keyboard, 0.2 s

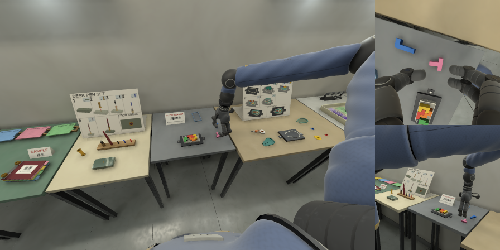R 209 606 592, 0 100 0, 38 0 -93, 46, tips 0 -35 159, 15 33 160, -15 33 160. Camera 1443, 0 68 73, 100 0 0

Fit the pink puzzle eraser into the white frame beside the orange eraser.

> d2 f2 w1 e2
